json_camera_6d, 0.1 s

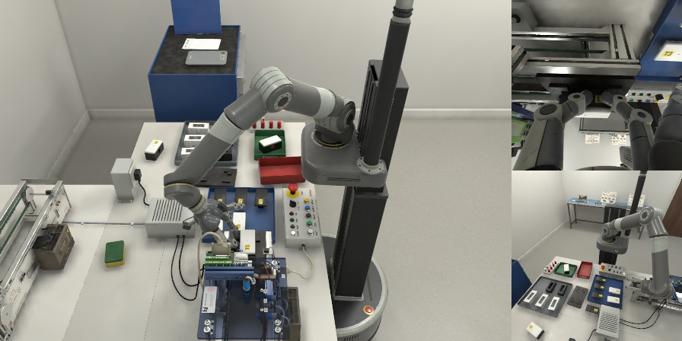R -70 225 1422, 58 64 51, 4 -64 77, 13, tips 0 -19 176, 30 125 157, 0 17 178, -30 125 157. Base. Camera 1256, 0 -77 -64
{"arm": {"position": [-0.070, 0.225, 1.422], "rotation": [-0.817, 0.424, 0.391, 0.036, -0.639, 0.769], "gripper": 0.013, "thumb": [0.000, -0.019, 0.176], "index": [0.030, 0.125, 0.157], "middle": [0.000, 0.017, 0.178], "ring": [-0.030, 0.125, 0.157]}, "base": [0.000, 0.000, 0.000]}

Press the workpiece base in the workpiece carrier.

{"arm": {"position": [-0.077, 0.222, 1.420], "rotation": [-0.817, 0.424, 0.391, 0.036, -0.639, 0.768], "gripper": 0.014, "thumb": [0.000, -0.020, 0.176], "index": [0.030, 0.125, 0.157], "middle": [0.000, 0.018, 0.178], "ring": [-0.030, 0.124, 0.157]}, "base": [0.000, 0.000, 0.001]}
